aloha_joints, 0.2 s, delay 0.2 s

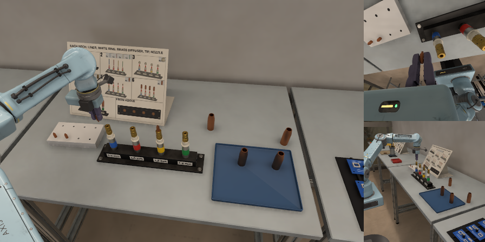R joints -52 62 -83 80 26 108 127, 615 148 175, 0 0 -100, -14 -99 0, 9. Torso joints 506. Base. Camera 48 -173 717, 71 6 -70, 6 -100 -3
[-0.909, 1.076, -1.451, 1.404, 0.462, 1.885, 2.225, 0.12, 0.506, 0.000, 0.000, 0.000]

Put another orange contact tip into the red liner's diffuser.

[-0.837, 0.970, -1.473, 1.493, 0.366, 1.870, 2.077, 0.00, 0.505, 0.000, 0.000, 0.000]
